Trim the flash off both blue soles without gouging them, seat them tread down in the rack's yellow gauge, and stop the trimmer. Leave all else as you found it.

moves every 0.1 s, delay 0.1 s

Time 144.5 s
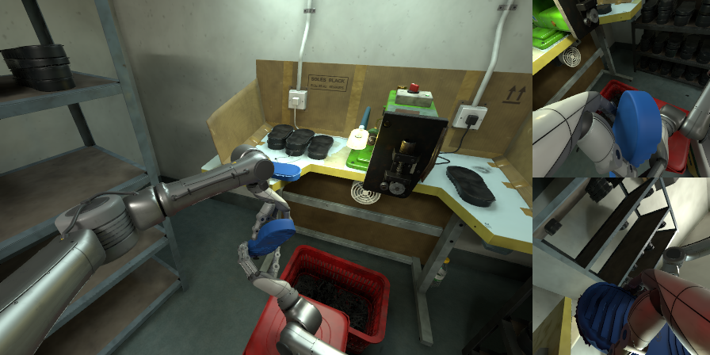C532 R493648379486466593411462473103t508488632i526608636m507606636r490605632e577641275 L503628374482589458417464458086t510499635i525398637m507398635r489457566e425576327 E500532

Rt494544502 Lt500458497r500499497
Rt496528504i499489503m500490501r500495501 Lt500458497r500499497
Rt499506502i500497501m500498500r500499500 Lt500458497r500499498
Rt500499500i500499500m500501500r500501500 Lt499458497
R500499500i500498501 Lt499458497r500498499
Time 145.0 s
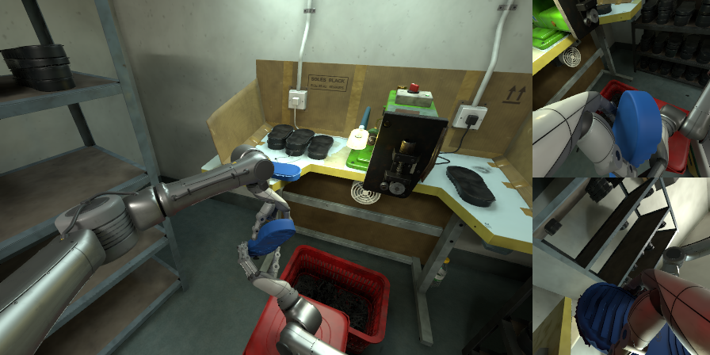C532 R493648379486466593411462473104t508486631i526611635m507606636r490605632e577641275 L503628374482589459417464458086t510499634i526398637m507397635r489455561e425576327 E500532

Rt500503501m500502500r500502500 Lt499459497
Rt500503501i499499500m500502500r500502500 Lt499458497
Rt500499500i499501499m500504500r500504500 Lt499458497
Rt500497498i499506496m500509497r500510497 Lt499458497i499515502
Rt499494495i499511493m500512495r500513495 Lt498458497
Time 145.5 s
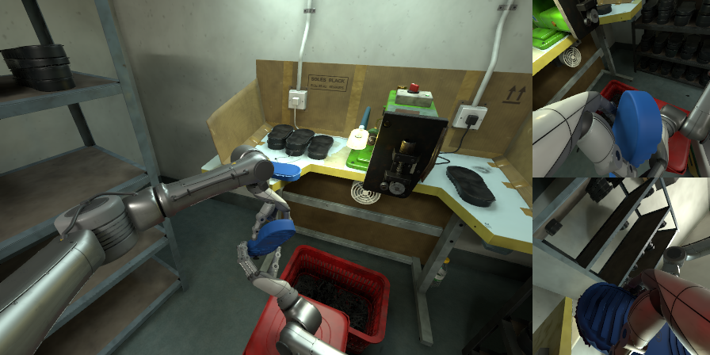C532 R493648379486467593411462474104t508484631i526611635m507609636r490608632e577641275 L503628374482589459417464457086t510500634i525398637m507398635r489453560e425577327 E500532

Ri499512493m500512493r499513493 Lt498458497
Rt500498498i499507496 Lt498458497
Ri500502499 Lt498458497
Lt498458497
Rt500500499r500501500 Lt498458497
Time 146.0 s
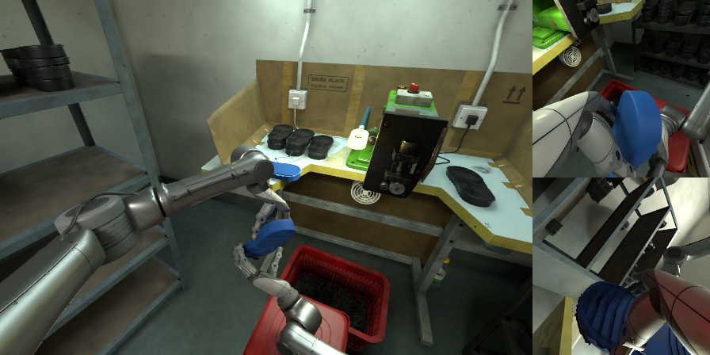C532 R493648379486467593411462474104t507479628i525624628m507623629r489623625e577641275 L503629374482589458417464457086t510500634i525397637m507398635r489453560e425577327 E500532

Lt497458497
Lt497458497i500515502
Lt497458497
Lt497458497
Lt497458497
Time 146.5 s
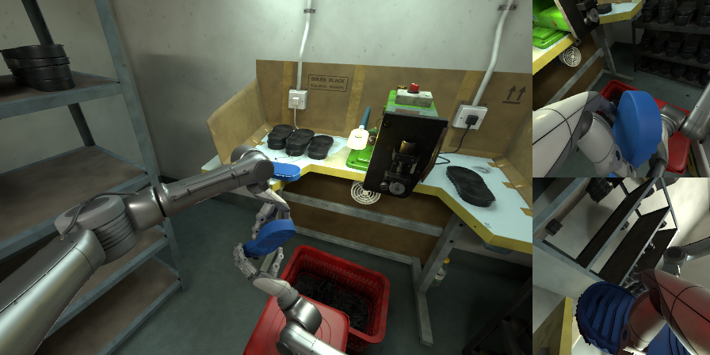C532 R493648379486467593411462474104t508479627i525623628m507623629r489624625e577641275 L503628374482589458417464457086t510500634i526397637m507398635r489453560e425577327 E500532

Lt497458497
R500499499 Lt496458497
R500500497501501500500 Lt496458497
R501503494502501500500 Lt496458497
R502505491503501500500 Lt496458497
